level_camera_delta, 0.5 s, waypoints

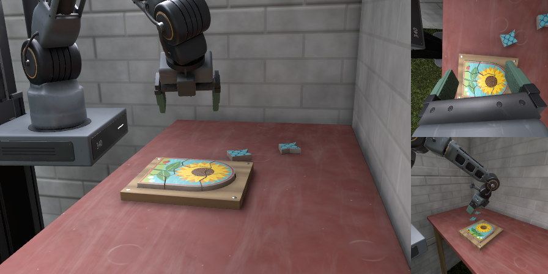R -38 159 778, 0 85 53, 100 0 0, 94. Camera 1176, -1 29 96, 100 3 0

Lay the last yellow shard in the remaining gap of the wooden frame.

done
